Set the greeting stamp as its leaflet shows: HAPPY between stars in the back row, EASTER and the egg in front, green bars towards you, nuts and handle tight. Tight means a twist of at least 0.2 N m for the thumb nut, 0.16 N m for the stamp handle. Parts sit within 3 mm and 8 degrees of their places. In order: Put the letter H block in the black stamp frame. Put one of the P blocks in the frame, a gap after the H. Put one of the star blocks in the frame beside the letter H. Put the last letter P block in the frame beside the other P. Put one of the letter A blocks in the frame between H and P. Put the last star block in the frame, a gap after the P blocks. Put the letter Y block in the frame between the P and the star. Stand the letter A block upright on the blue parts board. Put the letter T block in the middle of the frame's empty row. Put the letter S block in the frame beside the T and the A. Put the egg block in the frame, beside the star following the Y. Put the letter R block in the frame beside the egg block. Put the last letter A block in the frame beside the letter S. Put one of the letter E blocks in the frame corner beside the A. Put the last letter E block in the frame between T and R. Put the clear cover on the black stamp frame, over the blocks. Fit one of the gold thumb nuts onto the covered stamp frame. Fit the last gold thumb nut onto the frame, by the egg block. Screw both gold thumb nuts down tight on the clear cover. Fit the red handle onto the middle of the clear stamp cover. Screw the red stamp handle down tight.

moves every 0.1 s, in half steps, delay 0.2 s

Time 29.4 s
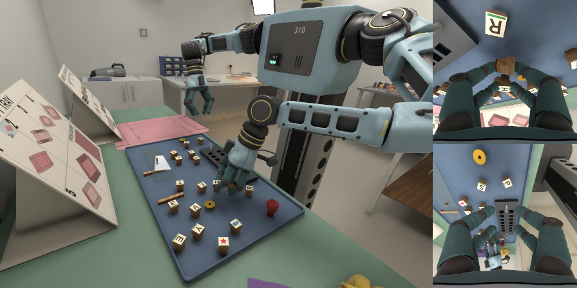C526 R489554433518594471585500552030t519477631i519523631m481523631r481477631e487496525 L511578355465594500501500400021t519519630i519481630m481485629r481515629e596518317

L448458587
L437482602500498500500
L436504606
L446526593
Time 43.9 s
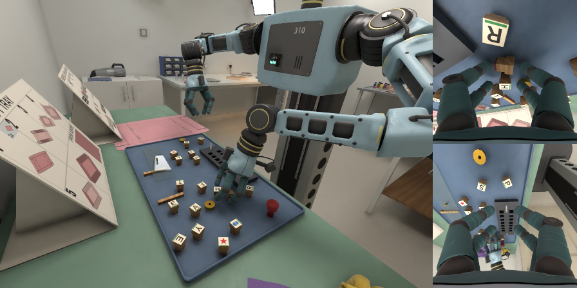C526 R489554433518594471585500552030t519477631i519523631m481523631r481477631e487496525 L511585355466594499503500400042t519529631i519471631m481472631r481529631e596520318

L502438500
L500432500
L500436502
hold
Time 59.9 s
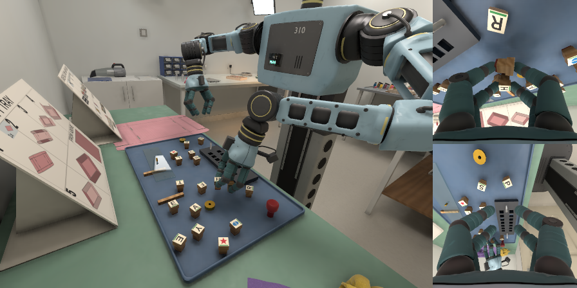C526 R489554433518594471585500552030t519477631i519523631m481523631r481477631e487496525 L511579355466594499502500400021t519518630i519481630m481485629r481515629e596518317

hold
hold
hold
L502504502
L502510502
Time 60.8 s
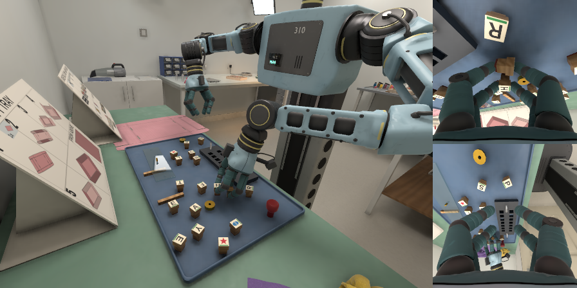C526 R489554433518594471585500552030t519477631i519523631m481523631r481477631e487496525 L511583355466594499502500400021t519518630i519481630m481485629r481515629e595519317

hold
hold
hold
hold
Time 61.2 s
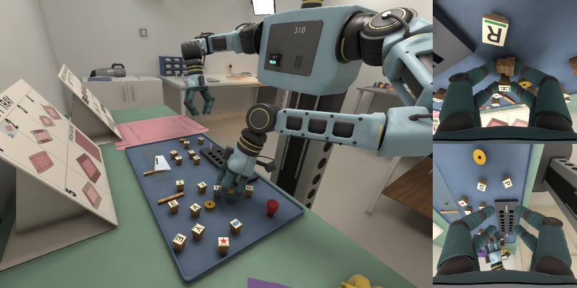C526 R489554433518594471585500552030t519477631i519523631m481523631r481477631e487496525 L511585355466594499502500400021t519518630i519481630m481485629r481515629e595520318

Lt500489496i500520492m500516493r500484493
Lt501500500i500499500m500499500r500499500
Lt500502500i500498500m500498500r500502500
Lt500504500i500496500m500496500r500504500
Lt499508500i500493500m500491500r500510500
Lt500509501i500492500m500489501r500512501
Lt500506501i500494500r500509501
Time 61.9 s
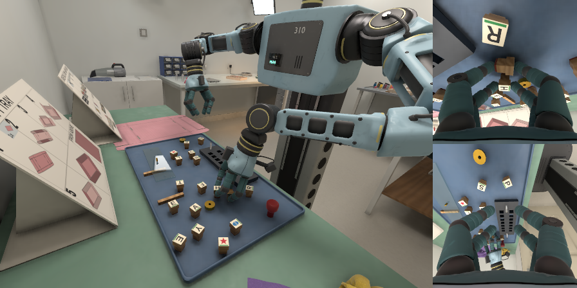C526 R489554433518594471585500552030t519477631i519523631m481523631r481477631e487496525 L511585355466594499502500400027t519521630i519478631m481482629r481517630e595520318

Lt500502501i500497500
hold
Lm500499501
hold
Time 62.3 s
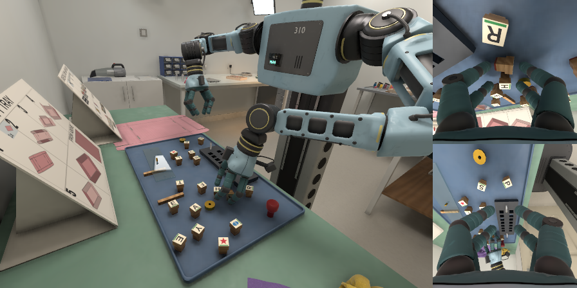C526 R489554433518594471585500552030t519477631i519523631m481523631r481477631e487496525 L511585355466594499502500400042t519529631i519471631m481472630r481528631e595520318

hold
hold
Lr500501501
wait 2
L502486502
L502472502
L502452500
L502438500
L502434500
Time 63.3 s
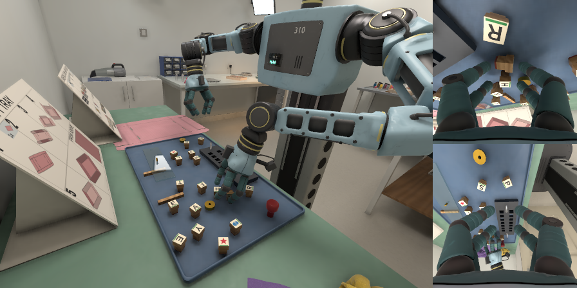C526 R489554433518594471585500552030t519477631i519523631m481523631r481477631e487496525 L511583355466594499502500400041t518529631i519471631m481471631r481529631e596520317

L500438502502498500500
hold
L500484500
L502510500500498500500
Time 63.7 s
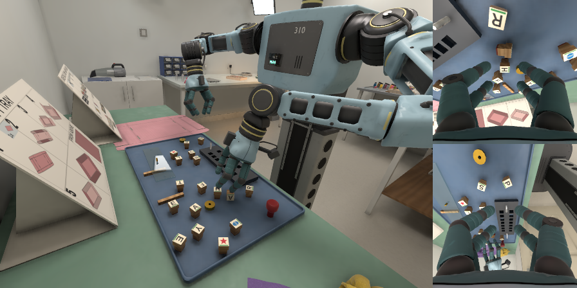C526 R489554433518594471585500552030t519477631i519523631m481523631r481477631e487496525 L511574355466594499503500400041t518529631i519471631m481471631r481529632e596517316

L502526500
L502534502
L502530502
L502520502
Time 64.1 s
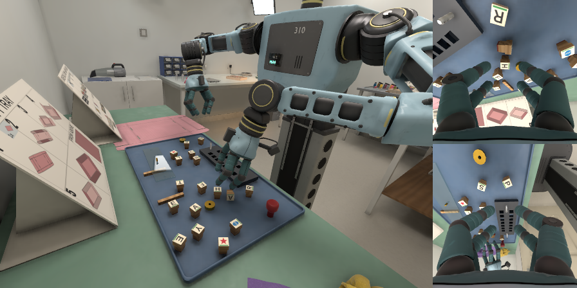C526 R489554433518594471585500552030t519477631i519523631m481523631r481477631e487496525 L511573355466594499504500400041t518529631i519471631m481471631r481529632e595517316

hold
L502504500
hold
hold
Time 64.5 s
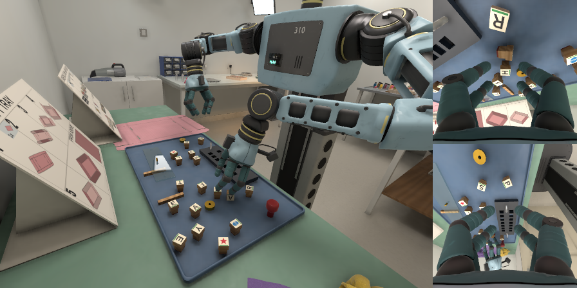C526 R489554433518594471585500552030t519477631i519523631m481523631r481477631e487496525 L511577355466594499504500400041t518529631i519471631m481471631r481529632e596518317

L502508500500502500500
L502516500
L502524500
L502528502500502500500
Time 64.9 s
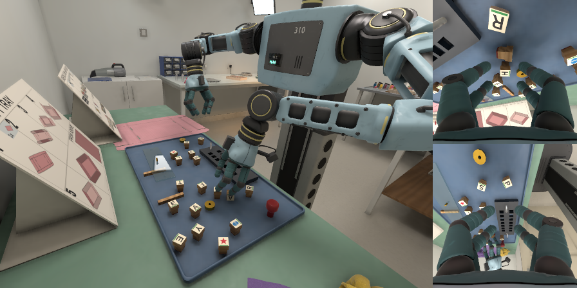C526 R489554433518594471585500552030t519477631i519523631m481523631r481477631e487496525 L511578355466594499504500400041t518529631i519471631m481471631r481529632e596518317

L502530502
L502528500
L502522500e496502500
L502516500
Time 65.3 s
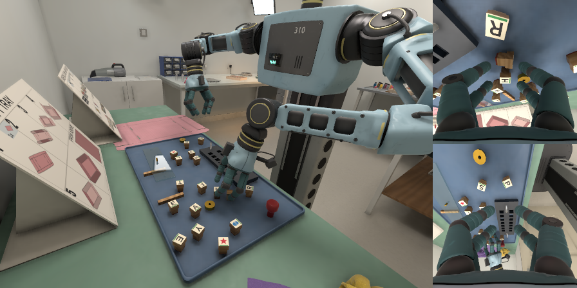C526 R489554433518594471585500552030t519477631i519523631m481523631r481477631e487496525 L511582355466594499503500400041t518529631i519471631m481471631r481529632e596520317

L502510500
hold
hold
hold
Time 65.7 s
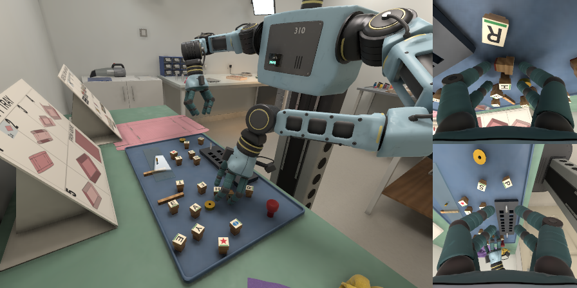C526 R489554433518594471585500552030t519477631i519523631m481523631r481477631e487496525 L511585355466594499503500400041t518529631i519471631m481471631r481529632e595520317

Lt500494500i500505501m500506500r500493500
Lt500488500i500511501m500512500r500488500
L502500502i500511501m500511500
Lt500493498i500511497m500511497r500488497
Lt500483493i500525489m500525489r500475489
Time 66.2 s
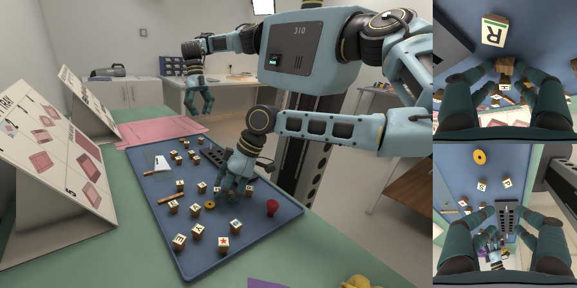C526 R489554433518594471585500552030t519477631i519523631m481523631r481477631e487496525 L511585355466594499503500400028t518521631i519477632m481478631r481522632e595520317

Lt500480491i500530485m500527486r500472485
Lt500486495i500520492m500516493r500484493
Lt500489496i500518493m500514495r500486494
Lt500488496m500514494
Li500519493m500515494r500485494
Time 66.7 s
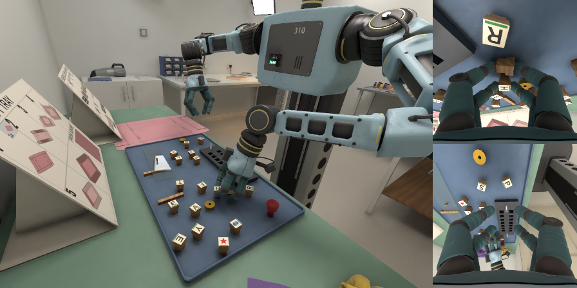C526 R489554433518594471585500552030t519477631i519523631m481523631r481477631e487496525 L511585355466594499503500400022t518519630i519480631m481485630r481515630e595520318

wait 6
L500498500
L502486500
L502468500
L502444502
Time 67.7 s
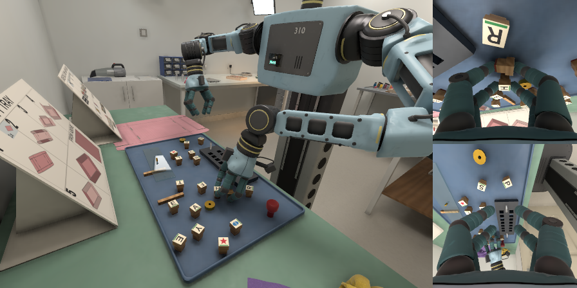C526 R489554433518594471585500552030t519477631i519523631m481523631r481477631e487496525 L511585355466594499503500400022t518519630i519480631m481484630r481515630e595520318

L498426504
L492418517t500487495i500521491m500516493r500484493
L480420535t500485494i500523490m500519492r500482492
L463438563t500483493i500526488m500521490r500479490
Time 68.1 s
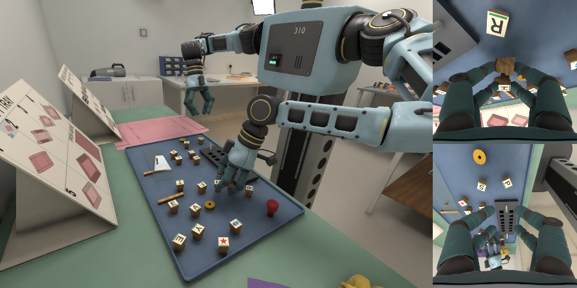C526 R489554433518594471585500552030t519477631i519523631m481523631r481477631e487496525 L511578355466594499503500400022t518519630i519480631m481484630r481515630e595518316

L446458587t500482493i500527487m500523489r500477489
L438484604t500488496i500520492m500515494r500485494e388528545
L436502608
L446524591
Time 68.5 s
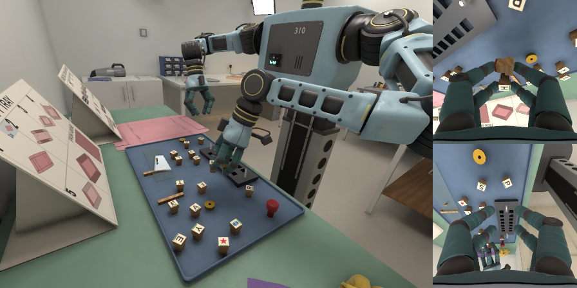C526 R489554433518594471585500552030t519477631i519523631m481523631r481477631e487496525 L506568363466594499503500400022t518518630i519480631m481485630r481515630e586519318

L462542569t500486494i500522490m500517492r500483492
L479558543t500484494i500525489m500520491r500480491
L490562521t500482492i500527487m500523489r500477489
L499558508i500528486
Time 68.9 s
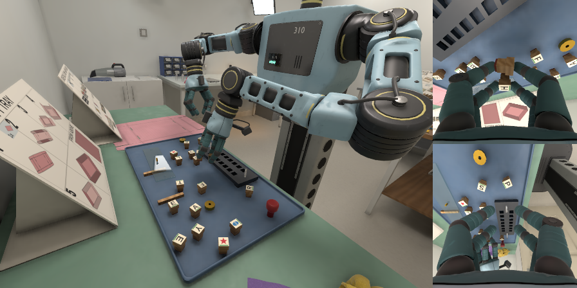C526 R488554433518594471585500552030t519477631i519523631m481523631r481477631e487496525 L497570378467594499503500400022t518519630i519480631m481485630r481515630e571524326

L502546502r500477488
L502528500m500523488r500476488
Lt500484494i500525489m500520491r500480491
Lt500487495i500521491m500516493r500484493
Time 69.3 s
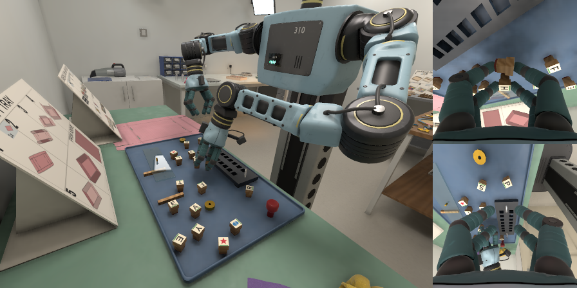C526 R489554433518594471585500552030t519477631i519523631m481523631r481477631e487496525 L495579380466594499503500400022t518518630i519480631m481485630r481515630e570527329

hold
hold
L504504498
L504510498
L502514500
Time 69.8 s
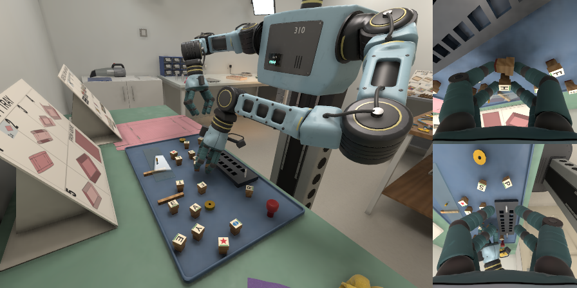C526 R488554433518594471585500552030t519477631i519523631m481523631r481477631e487496525 L495581380466594499503500400022t518518630i519480631m481485630r481515630e571528330

L502516500
L502514500
L502510500
L504506500
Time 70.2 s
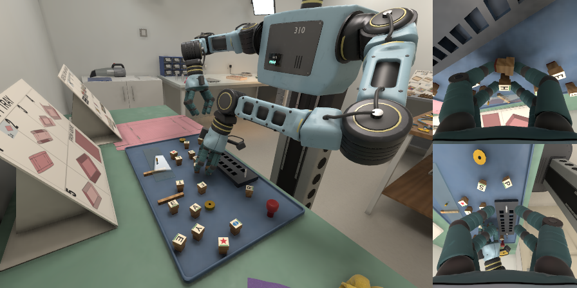C526 R488554433518594471585500552030t519477631i519523631m481523631r481477631e487496525 L495583380466594499503500400022t518518630i519480631m481485630r481515630e571529330

hold
hold
L502500500
hold
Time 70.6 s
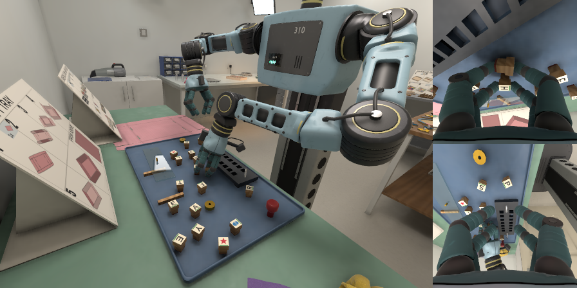C526 R488554433518594471585500552030t519477631i519523631m481523631r481477631e487496525 L495585380466594499503500400022t518518630i519480631m481485630r481515630e572529330

hold
Lt500492498i500513496m500509497r500490497
Lt500499500i500501500m500501500r500499500
L502498500t500502500i500498500m500498500r500502500
Lt500504500i500496500m500496500r500504500
Lt500509500i500492500m500490500r500511500
Lt500509500i500492499m500489500r500511500
Lt500506501i500495500m500491501
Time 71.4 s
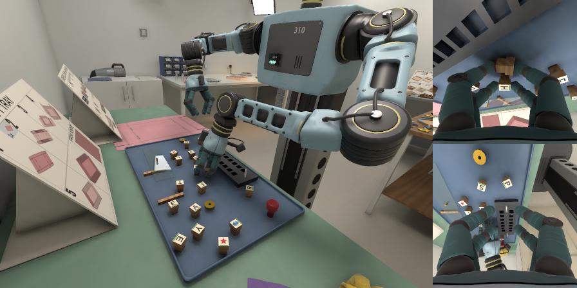C526 R488554433518594471585500552030t519477631i519523631m481523631r481477631e487496525 L495585380466594499503500400027t518521630i519477631m481482630r481518630e572529330

hold
hold
hold
Lm500499500r500501501
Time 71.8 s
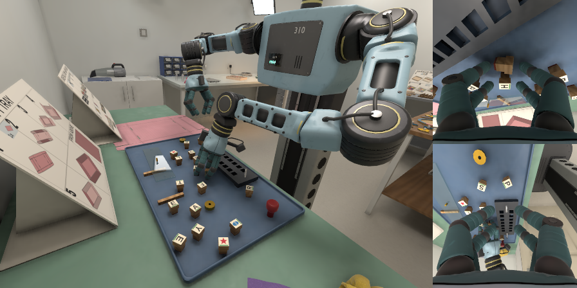C526 R488554433518594471585500552030t519477631i519523631m481523631r481477631e487496525 L495585380466594499503500400042t518529631i519471631m481472631r481529630e572529330

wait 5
L502486500
L502472500
L502452500
L502438500
L502432500e486474487
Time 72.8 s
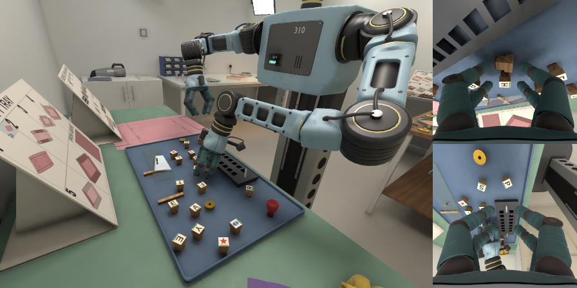C526 R488554433518594471585500552030t519477631i519523631m481523631r481477631e487496525 L495583380466594499503500400042t518529631i519471631m481471631r481530631e571529330

L502438502
L502460502500498500500
L502484502
L502510502
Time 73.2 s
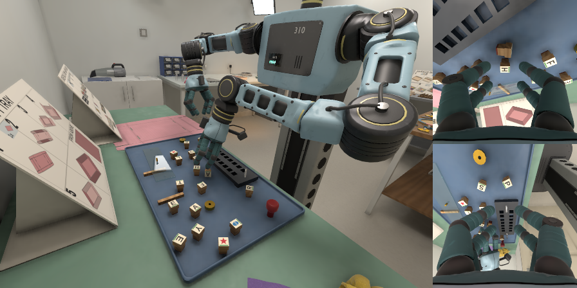C526 R488554433518594471585500552030t519477631i519523631m481523631r481477631e487496525 L495574380466594499503500400042t518529631i519471631m481471631r481530631e570525328

L502526500
L502532500
L502530500
L504520500
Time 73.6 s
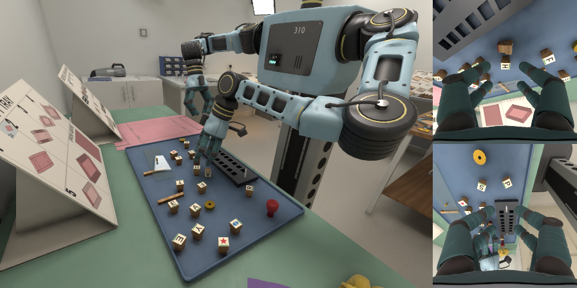C526 R488554433518594471585500552030t519477631i519523631m481523631r481477631e487496525 L495573380466594499503500400042t518529631i519471631m481471631r481530631e569525328

hold
L502504500
hold
hold
